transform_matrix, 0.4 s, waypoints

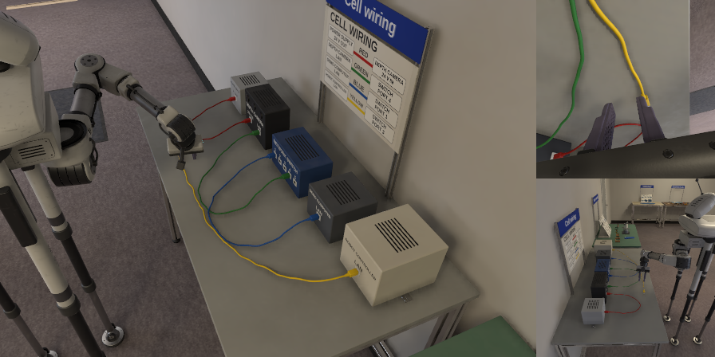R 579 151 65, 11 49 -87, -98 21 -1, 30. Base. Camera 376 -1055 999, 29 70 -66, 92 -38 0
matrix: -0.180 -0.977 0.115 0.579 -0.848 0.213 0.486 0.151 -0.499 -0.010 -0.867 0.065; gripper: 0.030
base: 0.000 0.000 0.000

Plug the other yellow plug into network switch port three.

matrix: -0.095 -0.994 0.059 0.561 -0.863 0.112 0.493 0.206 -0.497 -0.004 -0.868 0.058
